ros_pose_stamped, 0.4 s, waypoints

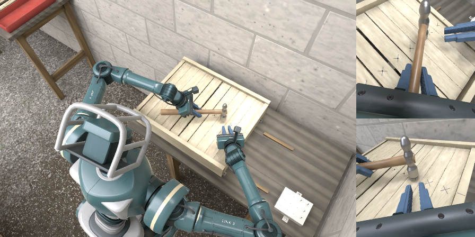R 502 -181 168, 68 56 -48, 64 -77 0, 16. L 493 -35 185, 36 -50 -79, -82 -57 -1, 20. Base. Camera -81 -406 1287, 38 34 -86, 60 -80 -5
right_pose: {position: {x: 0.5023, y: -0.1806, z: 0.1681}, orientation: {x: -0.808, y: -0.293, z: -0.481, w: 0.172}}
right_gripper: {position: 0.0156}
left_pose: {position: {x: 0.4933, y: -0.0346, z: 0.1849}, orientation: {x: 0.838, y: -0.438, z: 0.291, w: 0.146}}
left_gripper: {position: 0.0205}
base: {forward: 0.0000, left: 0.0000, turn_left: 0.000}

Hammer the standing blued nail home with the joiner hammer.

right_pose: {position: {x: 0.5020, y: -0.1808, z: 0.1683}, orientation: {x: -0.808, y: -0.293, z: -0.481, w: 0.172}}
left_pose: {position: {x: 0.5013, y: -0.0465, z: 0.2301}, orientation: {x: 0.804, y: -0.423, z: 0.374, w: 0.188}}
left_gripper: {position: 0.0000}
base: {forward: -0.0001, left: 0.0000, turn_left: 0.000}
